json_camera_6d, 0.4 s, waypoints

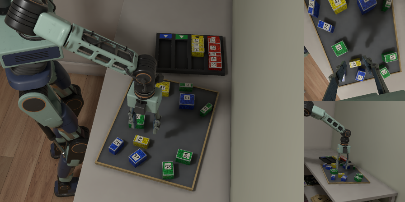R -24 82 1456, -1 61 79, 95 25 -18, 62. Base. Camera 1288, 2 -62 -79
{"arm": {"position": [-0.024, 0.082, 1.456], "rotation": [0.305, -0.752, 0.585, 0.952, 0.248, -0.178], "gripper": 0.062}, "base": [0.000, 0.000, 0.000]}

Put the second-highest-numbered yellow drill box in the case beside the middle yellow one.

{"arm": {"position": [-0.036, 0.108, 1.452], "rotation": [0.318, -0.743, 0.589, 0.948, 0.259, -0.186], "gripper": 0.062}, "base": [0.000, 0.000, 0.000]}
